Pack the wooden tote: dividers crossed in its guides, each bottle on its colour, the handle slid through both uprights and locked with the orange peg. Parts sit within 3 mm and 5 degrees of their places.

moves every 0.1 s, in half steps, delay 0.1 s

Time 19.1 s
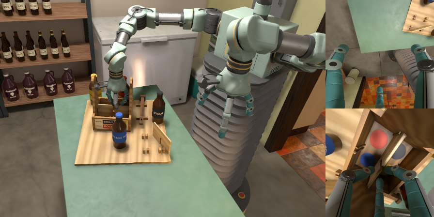C537 R462686496501600497497503600026t500479647i518510647m482510646e479605563 L554612393500600501429500570142t500582647i571459647m429459647e624564401

R487418415499524497500
R497412400497534496500
R519418402496544494500
R539428412496550495500
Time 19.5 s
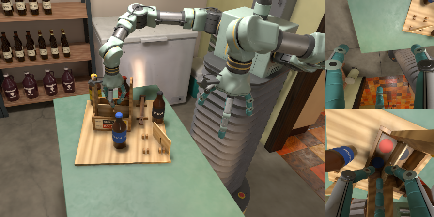C537 R460675484502600496510503599026t500479647i518511647m482510646e480600554 L554612393500600501429500570142t500582647i571459647m429459647e624564401

R562446433495554493500
R578462448495554493500
R593480463495554493500
R608498470497552492500
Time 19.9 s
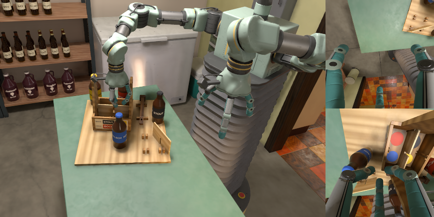C537 R468667473504600493537505593026t500479647i518511647m482510646e481596546 L554612393500600501429500570142t500582647i571459647m429459647e624563401

R621516479497554492500
R632530484498554490500
R637544492497554489500
R639554497497552489500
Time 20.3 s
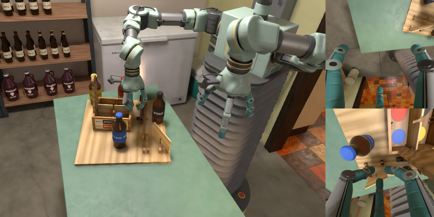C537 R486669469506599490561504579026t500479647i518511647m482510646e481599545 L554612393500600501429500570142t500582647i571459647m429459647e624563401

R628558500497546489500
R613558504498542490500
R586552504497536492500
R562542502499532493500
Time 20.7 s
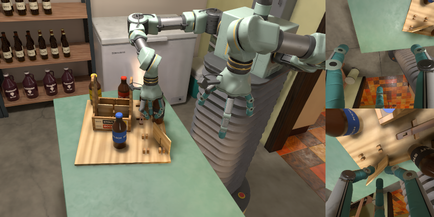C537 R505678468508599487578502562026t500479647i518511647m482510646e482607544 L554612393500600501429500570142t500582647i571459647m429459647e624564401

R535526502
hold
hold
R504500502
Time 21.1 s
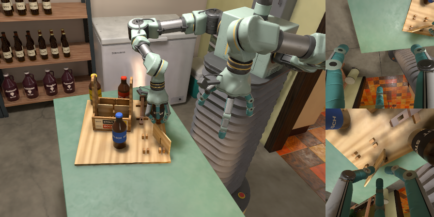C537 R511683468509599486585500553026t500479647i518511647m482510646e482613542 L554612393500600501429500570142t500582647i571459647m429459647e624564401

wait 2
R502510501
R501522498
R502536496498500499500
R503542495
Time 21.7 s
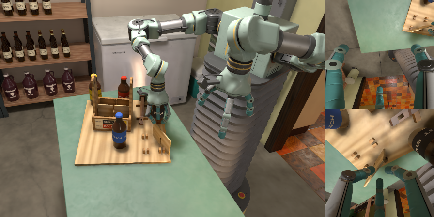C537 R511684468509599486585500553026t500479647i518511647m482510646e483614542 L554612393500600501429500570142t500582647i571459647m429459647e624564401

R505540496
R505534498
R504520500
hold
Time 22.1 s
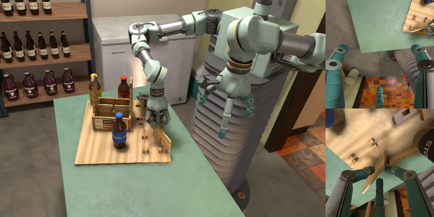C537 R511690467510598485585500553026t500479647i518511647m482510646e483618541 L554612393500600501429500570142t500582647i571459647m429459647e624564401

R502502501
hold
hold
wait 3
R501498503
